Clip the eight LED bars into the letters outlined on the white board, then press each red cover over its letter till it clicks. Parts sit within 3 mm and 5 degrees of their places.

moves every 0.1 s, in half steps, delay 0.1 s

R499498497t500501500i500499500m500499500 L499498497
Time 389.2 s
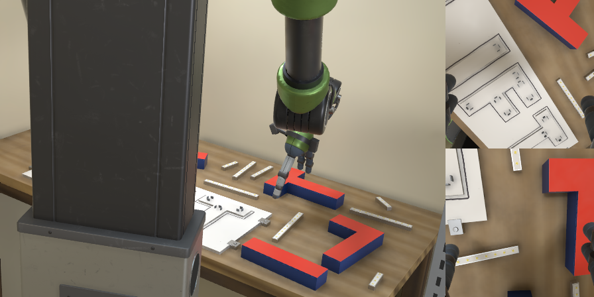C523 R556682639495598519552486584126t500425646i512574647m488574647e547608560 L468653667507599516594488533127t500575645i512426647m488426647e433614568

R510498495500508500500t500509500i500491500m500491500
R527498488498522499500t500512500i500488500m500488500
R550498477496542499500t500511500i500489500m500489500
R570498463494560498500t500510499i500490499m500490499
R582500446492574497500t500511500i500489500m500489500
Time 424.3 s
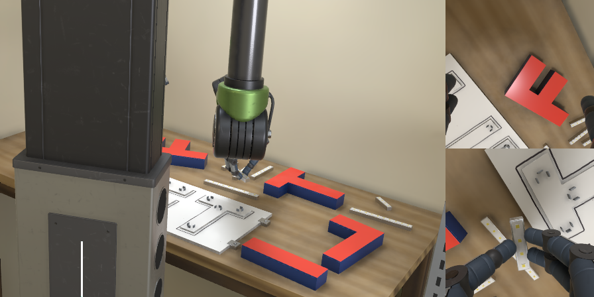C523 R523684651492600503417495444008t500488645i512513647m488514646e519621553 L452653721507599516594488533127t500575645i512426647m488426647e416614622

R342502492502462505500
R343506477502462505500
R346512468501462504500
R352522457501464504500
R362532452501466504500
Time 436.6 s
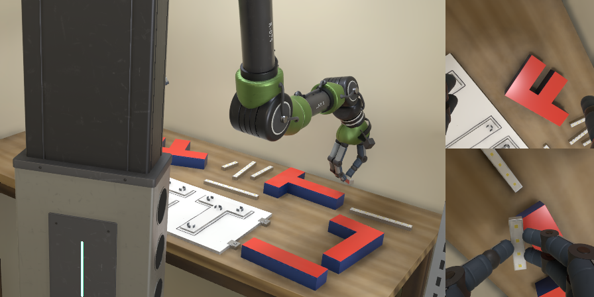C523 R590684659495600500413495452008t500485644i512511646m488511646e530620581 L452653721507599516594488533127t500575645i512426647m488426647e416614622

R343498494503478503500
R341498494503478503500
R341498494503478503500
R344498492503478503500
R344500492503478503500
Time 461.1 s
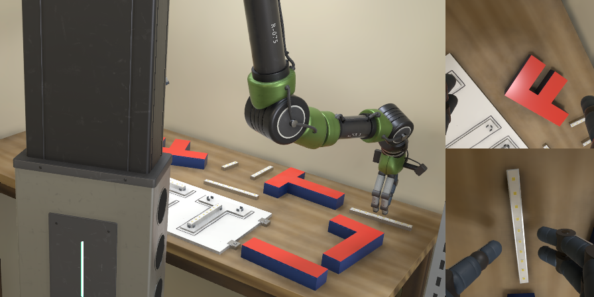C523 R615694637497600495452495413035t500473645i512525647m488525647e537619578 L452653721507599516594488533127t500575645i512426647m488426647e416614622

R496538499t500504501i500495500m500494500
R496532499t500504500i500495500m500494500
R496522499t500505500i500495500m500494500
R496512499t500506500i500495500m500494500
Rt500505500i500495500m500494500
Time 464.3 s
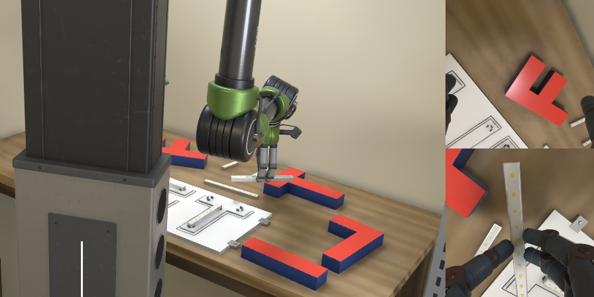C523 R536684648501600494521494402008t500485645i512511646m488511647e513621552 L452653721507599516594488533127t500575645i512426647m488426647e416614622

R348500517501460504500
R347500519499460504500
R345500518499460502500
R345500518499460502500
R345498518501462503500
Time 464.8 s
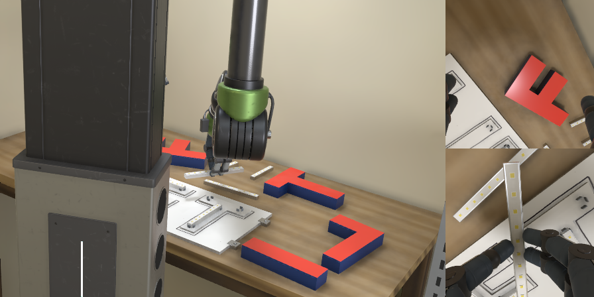C523 R506684651501600494547494412008t500485645i512511646m488511647e518621552 L452653721507599516594488533127t500575645i512426647m488426647e416614622

R345498518501462504500
R345498518501462504500
R345500518499460504500
R345502520499460502500
R345508520499460502500
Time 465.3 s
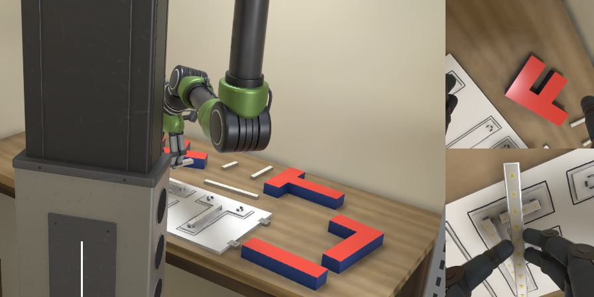C523 R476684655502600494569494428008t500485645i512511646m488511647e519622564 L452653721507599516594488533127t500575645i512426647m488426647e416614622

R349518520499462502500
R359530517499464504500
R392542513499472504500
R428548507499482502500
R463538504t500516494m500485493
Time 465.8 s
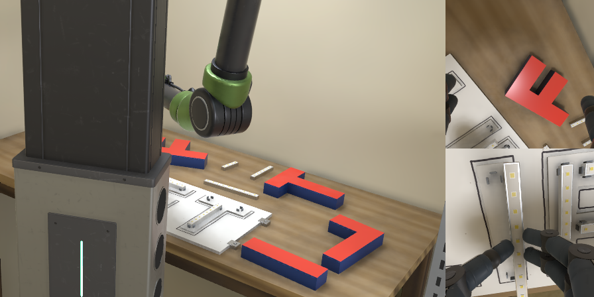C523 R449689659503600494584494446008t500485645i512511646m488511647e509621580 L451653721507599516594488533127t500575645i512426647m488426647e416614622

R485522501501496503500
hold
hold
hold
hold
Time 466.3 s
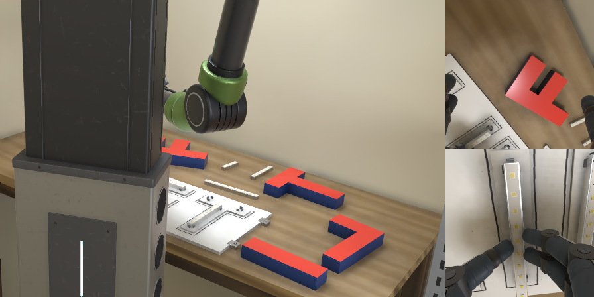C523 R446693659502600494586495449008t500485645i512511646m488510647e506620583 L452653721507599516594488533127t500575645i512426647m488426647e416614622

R503504499500498500500
R502508501499498502500
R502512501
R502514501
R504512501
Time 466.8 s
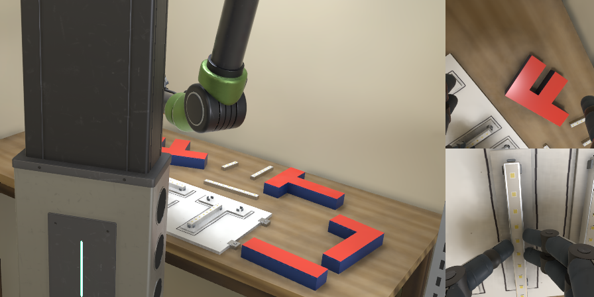C523 R446695660502600494586495449008t500485645i512511646m488510647e506620583 L451653721507599516594488533127t500575645i512426647m488426647e416614622

R503508503
R502506501503500497500
R501508498506500496500
R501506498506498496500
hold
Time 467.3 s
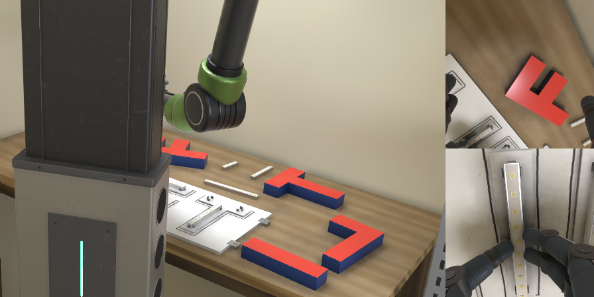C523 R446697660503600495586495449008t500485645i512511646m488510647e506620584 L451653721507599516594488533127t500575645i512426647m488426647e416614622

R501500498503500499500
hold
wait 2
Rt500512495i500490496m500488495
R503496499t500504499i500497499m500496499
Rt500499500i500501500m500501500
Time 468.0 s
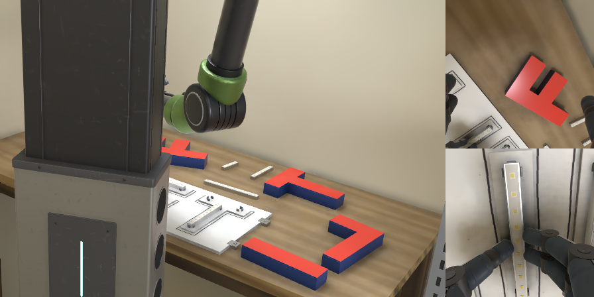C523 R446697660504600496586495449009t500485645i512511646m488510647e506620583 L452653721507599516594488533127t500575645i512426647m488426647e416614622

R503492499t500498500i500502500m500502500
R501486498t500497500i500503500m500503500
R501478498t500496500i500504500m500504500
R501480498t500495500i500505500m500507499
Rt500498500
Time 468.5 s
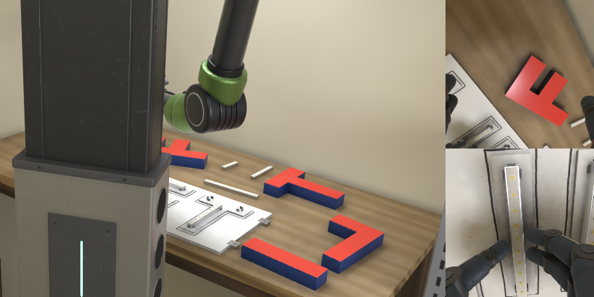C523 R446695660504600497586495449017t500481646i512515647m488514647e506620583 L452653721507599516594488533127t500575645i512426647m488426647e416614622

Ri500503500
Rm500502500
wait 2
R499496497t500505500i500495500m500495500
R499492497500502500500
Rt500505500i500495500m500495500
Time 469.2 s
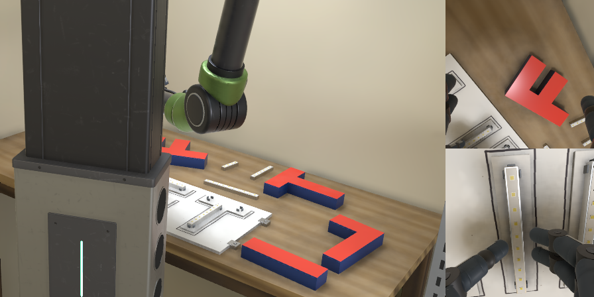C523 R446694660504600496586495449021t500480646i512518647m488519647e506620583 L452653721507599516594488533127t500575645i512426647m488426647e416614622

R499496497503502499500t500505500i500495500m500495500
R499502497503502499500t500505500i500495500m500495500
R499506497t500502499i500498499m500498499
R501508498t500508497i500494498m500494498
R501512498500502500500t500503499i500497499m500498499
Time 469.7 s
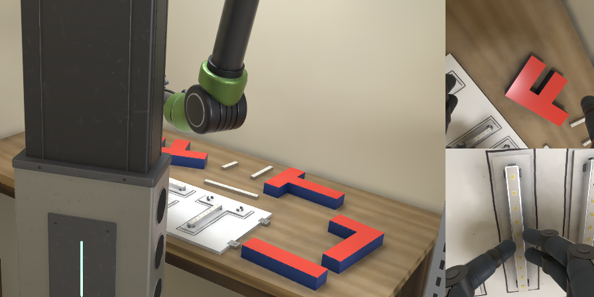C523 R446694660504600497585495448006t500488645i512511647m488512647e506620582 L452653721507599516594488533127t500575645i512426647m488426647e416614622

R501518498t500508497i500493498m500494498
R501524498t500511494i500491496m500491496
R501524498t500512494i500490496m500490496
R501528496
R501528496
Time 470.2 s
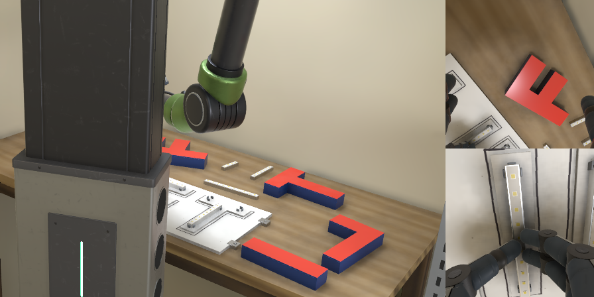C523 R446696660504600498585495447000t500493643i512509645m488509645e506620583 L452653720507599516594488533127t500575645i512426647m488426647e416614622

hold
hold
hold
hold
R503508497t500508496i500491497m500492497
R505488498t500497500i500501500m500502500
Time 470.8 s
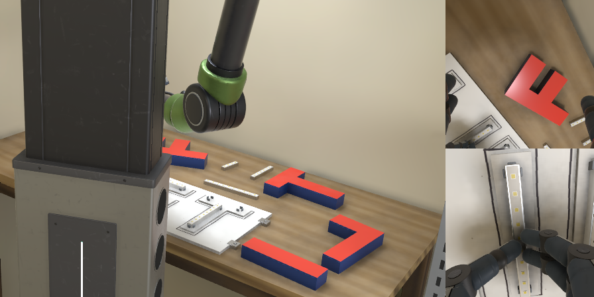C523 R446696660504600498585495447000t500493643i512509645m488509645e506619584 L452653720507599516594488533127t500575645i512426647m488426647e416613622

R516466501t500484502i500513501m500514501
R533444507503500503500t500479503i500518502m500518502
R573434517514500509500
R610438525529502514500
R639452533546502520500i500504500
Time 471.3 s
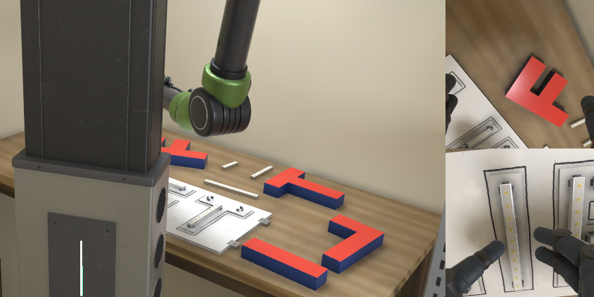C523 R452688663502600501585499447034t500474646i512524647m488525647e509621580 L451653721507599515594488533127t500575645i512426647m488426647e416614622

R652464538560504523500t500499500
R659474543567504519500
R660482545566506512500
R661488548549508500500
R659494549527510488500
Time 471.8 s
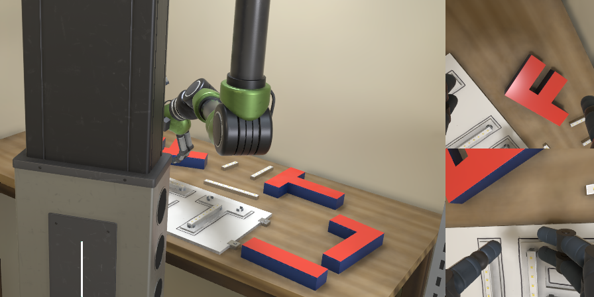C523 R482682671489592539582530452038t500472646i512527647m488526647e520622559 L452653721507599516594488533127t500575645i512426647m488426647e416614622

R657500553496508480500
R656508556468506476500
R657514559444506478500
R660518558431506485500
R659522555432506489500
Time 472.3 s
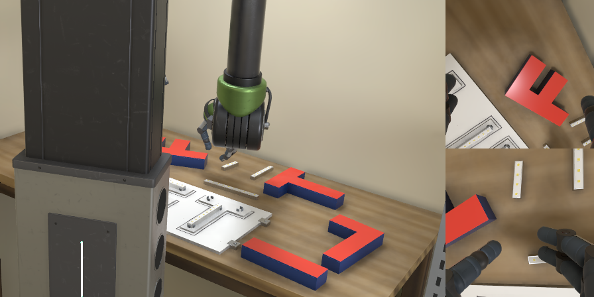C523 R513684682501596529583515446038t500472646i512527647m488526647e518622568 L452653721507599516594488533127t500575645i512426647m488426647e416614622

R651528548443504495500
R619536535461502497500
R581540522479502499500
R544532509
hold
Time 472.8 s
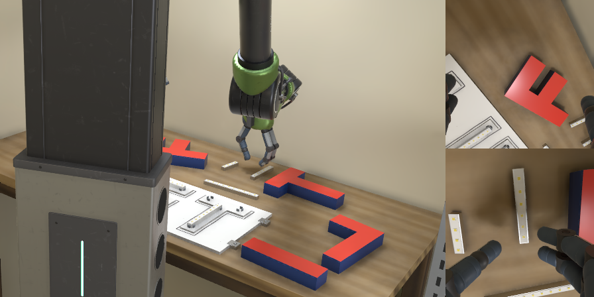C523 R538691690504600498582495443038t500472646i512527647m488526647e527616598 L452653721507599516594488533127t500575645i512426647m488426647e416614622

hold
hold
hold
R500500500500500500500
hold
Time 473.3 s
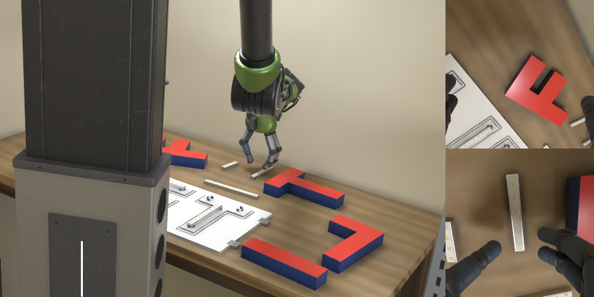C523 R539693690504600497582495443038t500472646i512527647m488526647e528615601 L452653721507599516594488533127t500575645i512426647m488426647e416614622

hold
R499512497t500505500i500495500m500495500
R499526497
R499538497t500505500i500495500m500495500
R499540497t500505500i500495500m500495500
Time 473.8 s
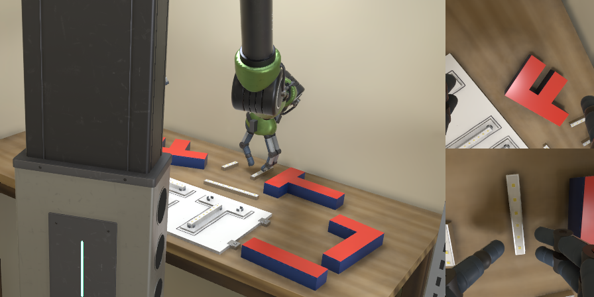C523 R539695690504600497582495443030t500476646i512523647m488523647e528614601 L452653721507599516594488533127t500575645i512426647m488426647e416614622

R499534497t500505500i500495500m500495500
R499522497t500505500i500495500m500495500
R499512497t500505500i500495500m500495500
Rt500505500i500495500m500495500
Rt500505500i500495500m500495500
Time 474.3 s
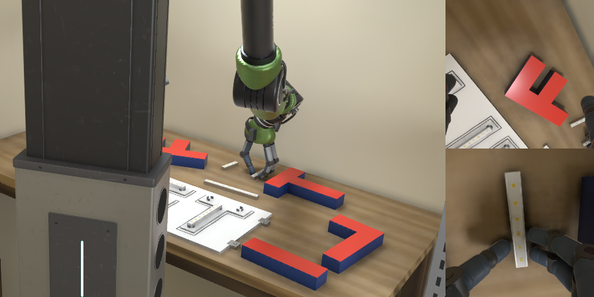C523 R539701691504600497582495443017t500482646i512517647m488516647e529613604 L452653721507599516594488533127t500575645i512426647m488426647e416614622

Rt500505500i500495500m500494500
R501500498t500501500i500494500m500494500
Rt500504498i500497498m500497498
Rt500511495i500493496m500493496
Rt500517492i500489494m500489494
Rt500517492i500488495m500488495
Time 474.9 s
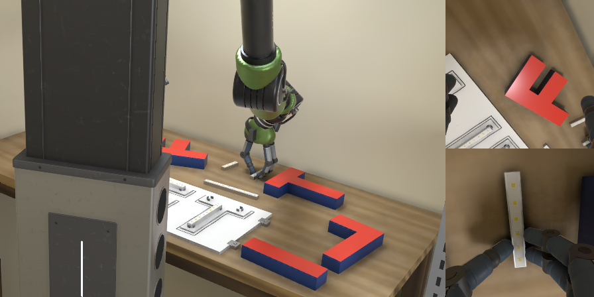C523 R539701690504600497582495443010t500485645i512513646m488512647e529613604 L452653721507599516594488533127t500575645i512426647m488426647e416614622

hold
R499494497m500487495
R497474497500498500500i500487495
R492450497500492500500
R482432496500476500500
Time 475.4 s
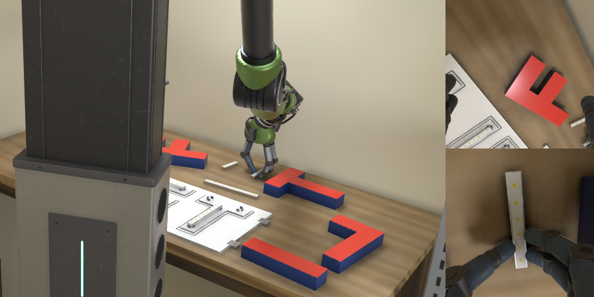C523 R539700690504600497582495443008t500487644i512513646m488512646e529613603 L452653721507599516594488533127t500575645i512426647m488426647e416614622

R470426496503458499500
R460438493503444499500
R454454492502438501500
R451468494502434501500
R451478494502434501500
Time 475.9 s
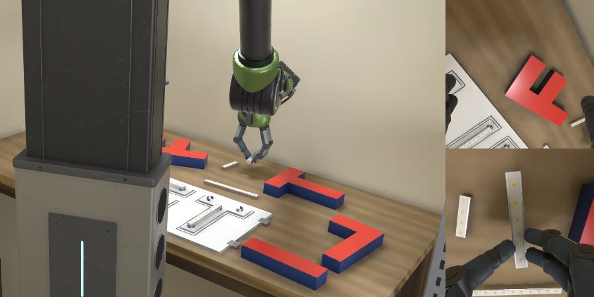C523 R533688690505600500594495467008t500487644i512513646m488512646e527615601 L452653721507599516594488533127t500575645i512426647m488426647e416614622

R451482494502434501500
R454486492501436503500
R460488494501446503500
R470490496499458502500
R480492495500474500500
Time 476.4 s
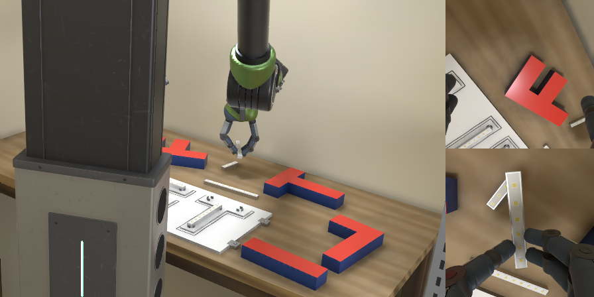C523 R524684689504600503599496510008t500487644i512513646m488512646e525613605 L452653721507599516594488533127t500575645i512426647m488426647e416614622

hold
hold
hold
hold
B497498500
